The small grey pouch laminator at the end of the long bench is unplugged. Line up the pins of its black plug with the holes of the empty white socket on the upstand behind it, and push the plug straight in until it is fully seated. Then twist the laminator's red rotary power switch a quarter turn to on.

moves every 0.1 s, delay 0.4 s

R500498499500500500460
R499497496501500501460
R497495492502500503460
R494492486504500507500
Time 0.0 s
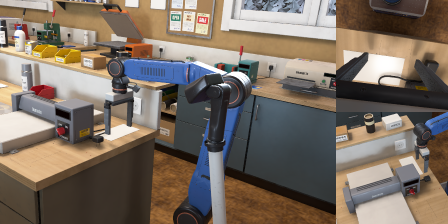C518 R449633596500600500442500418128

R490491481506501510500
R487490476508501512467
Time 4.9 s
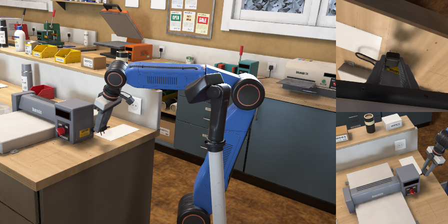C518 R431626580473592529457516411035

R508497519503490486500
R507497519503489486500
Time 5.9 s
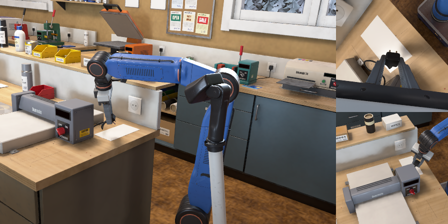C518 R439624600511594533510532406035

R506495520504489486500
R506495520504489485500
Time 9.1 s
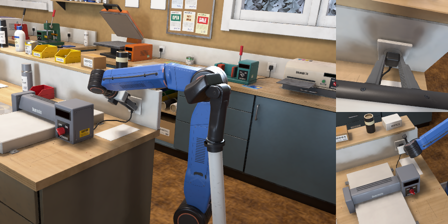C518 R459621645547558566582499443035

R504499504502500499500
R501499500501500500519
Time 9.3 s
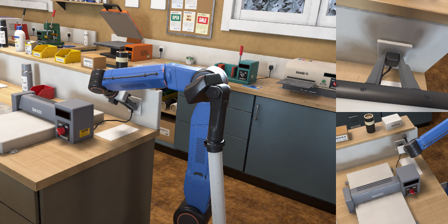C518 R460621646547558566582499443035

R501499499
hold
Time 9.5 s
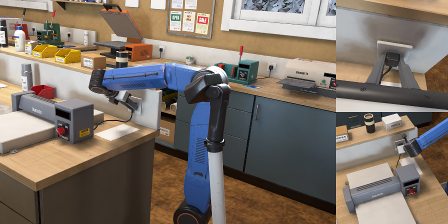C518 R460621646547559566582499443035

R502499500
R502498499
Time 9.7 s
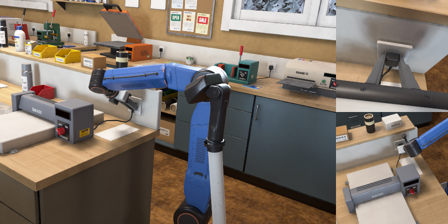C518 R460621646546559566582499443035

R499493494499501500500
R494487488497501501500
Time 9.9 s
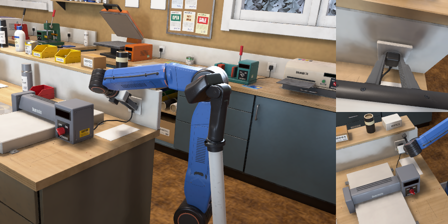C518 R460622646546559566582499443049

R486480480495500503500
R480475474493500505500
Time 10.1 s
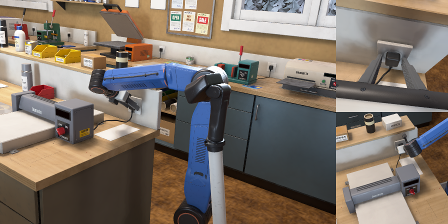C518 R460622646546558567582499443053

R473474468492500507500
R467476465491500508500
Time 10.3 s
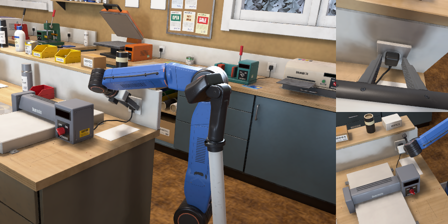C518 R459620644547559566582499443054

R464478464491500509500
R464479463491500509500
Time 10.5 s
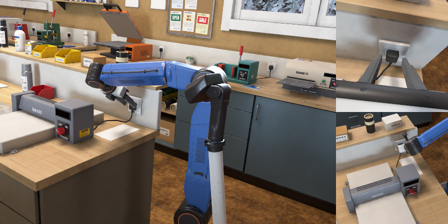C518 R456616640545563563582499443054

R464480462491500509500
R462482462491500509500
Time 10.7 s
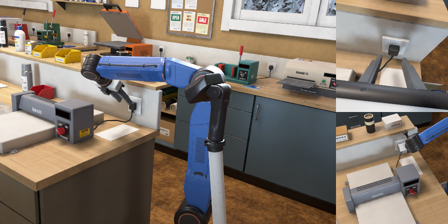C518 R449611633541569559582500443054

R462484462491500509500
R462487461491500507500
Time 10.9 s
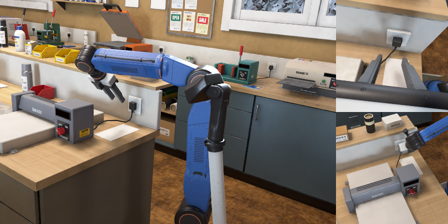C518 R441606626536576555582502443054

R462489460492500506500
R461492460492500505500
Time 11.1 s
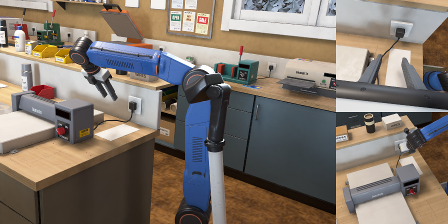C518 R433602618531581550582503443054

R462493460492500505500
R462495460492500504500
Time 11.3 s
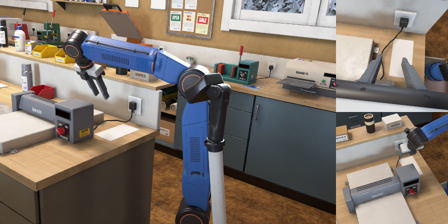C518 R425599610526586544582505443054

R462497459492500503500
R462500459492500503500
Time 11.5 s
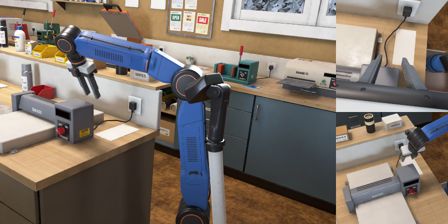C518 R416597602522589540582505442054

R463506461492500502500
R466514464492500499500
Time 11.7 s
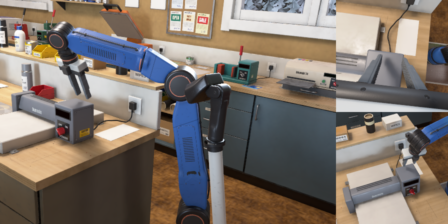C518 R408596593519592535582505442054

R473529474493500496500
R483540485495500493500
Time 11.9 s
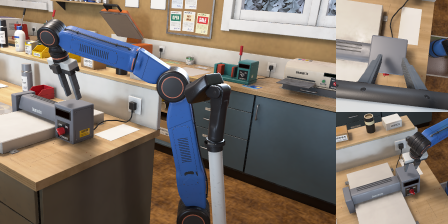C518 R399596585518594529582503442054

R493543495496500492500
R498541501497500492500
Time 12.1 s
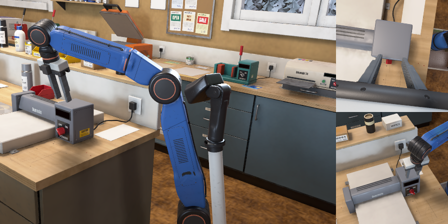C518 R391598577517596524582500442054

R501530503498500494500
R502519502499500496500
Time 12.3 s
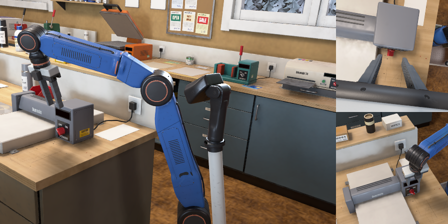C518 R386605572520596520582495442054

R502508501
hold
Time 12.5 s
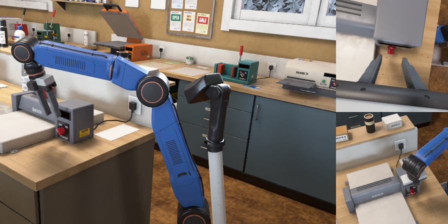C518 R385615571526595517581488443054

hold
hold
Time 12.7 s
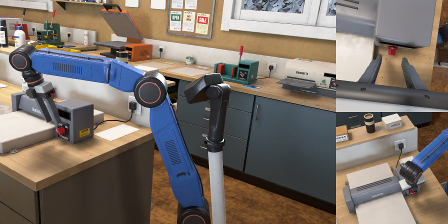C518 R385621572531594516580484443054

hold
hold
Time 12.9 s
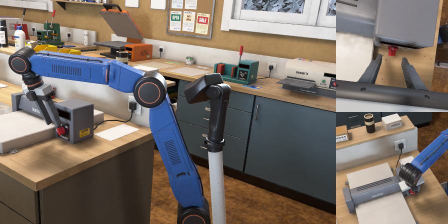C518 R385623572531594516580483443054

R501498501
hold
R501498500
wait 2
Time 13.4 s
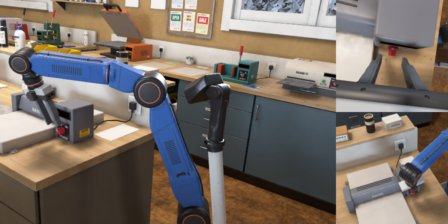C518 R385623572531594516580483443054

R503505501496500499492
R506513503492501497500
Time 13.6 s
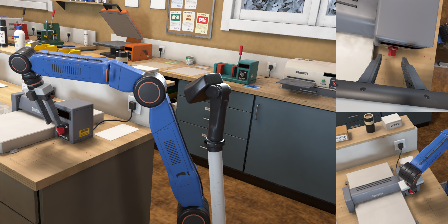C518 R385623573531594516580483443054

R508519504490501495500
R509521503490501494500
R509519502493501495500
R508514500495501497500
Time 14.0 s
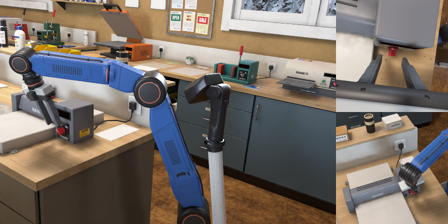C518 R385624573532594514580481443054

R505506499
R502500500499500499500
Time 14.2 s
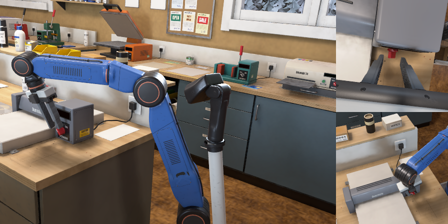C518 R387628574535593507579474444046

hold
R500498500500500500460
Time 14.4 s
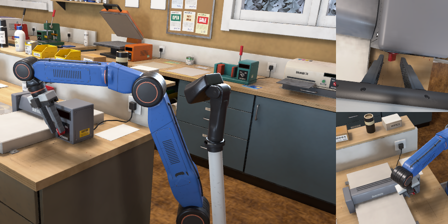C518 R388633574539592501577468445046

R501498500500500501460
R501498500500500500460
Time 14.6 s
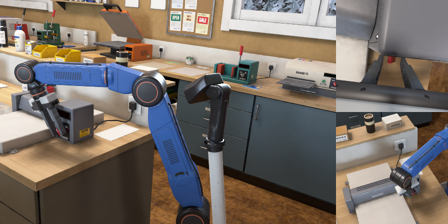C518 R390635574540592499577466446046

hold
hold
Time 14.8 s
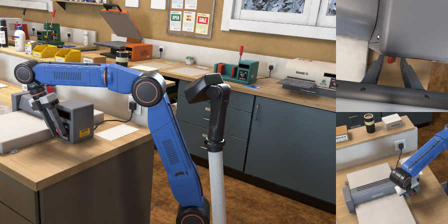C518 R389635574540591498577465446046

R501498500501500500475
R501499499
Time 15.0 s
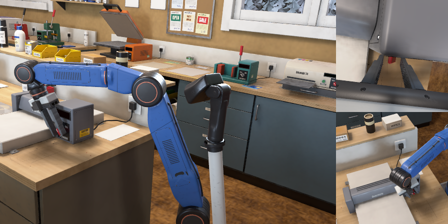C518 R389635574540592498577466446046

R501499499500500500500
hold
